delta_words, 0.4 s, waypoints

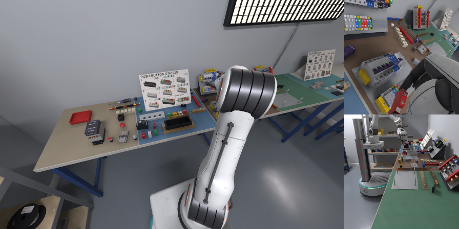R 365 605 680, -1 100 -1, 76 1 65, 32, tips 22 30 177, 21 102 178, 9 64 89, -14 61 79, -31 60 72. Base. Head -19 45. Camera 1588, 0 71 71, 100 0 0

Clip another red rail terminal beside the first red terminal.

R right 45 up 1 away 17 tipaway 1 ccw 28 close 15t501510499i501490498m500500500r500500500l501500500 B500500500 E501500
